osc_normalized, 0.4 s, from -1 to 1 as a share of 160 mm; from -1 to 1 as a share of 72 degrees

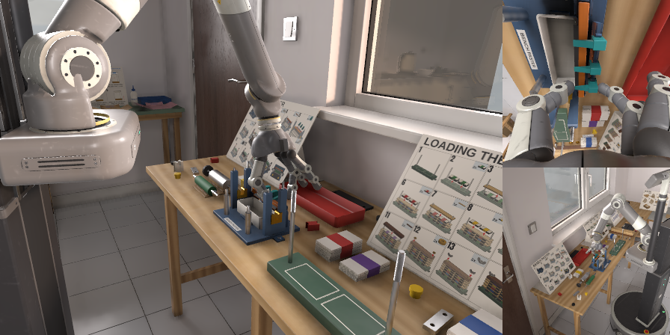R 505 127 87, 11 -16 -98, 95 30 6, 42, tips 0 -34 176, 30 110 168, 0 31 178, -30 110 168. Base. Camera 236 -723 463, 21 92 -32, 98 -22 2

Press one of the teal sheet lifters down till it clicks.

[0.000, 0.000, 0.000, 0.000, 0.000, 0.000, 0.29, 0.000, -0.032, 0.000, 0.000, 0.069, -0.050, 0.000, 0.031, 0.000, 0.000, 0.065, -0.046, 0.000, 0.000, 0.000]
